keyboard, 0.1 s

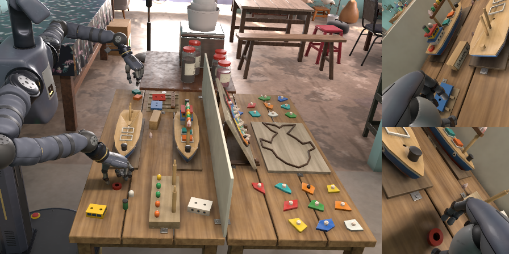R -222 875 1166, 0 100 0, 85 0 53, 51, tips 15 14 124, 23 80 125, 6 80 125, -10 40 66, -22 39 59. L -246 783 1855, 1 100 -1, -80 1 61, 18, tips 15 -24 124, 15 -71 125, 6 -43 74, -10 -40 66, -21 -39 59. Camera 914, 3 48 88, 100 -6 0

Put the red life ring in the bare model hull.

L> a1 f3 w23 e2
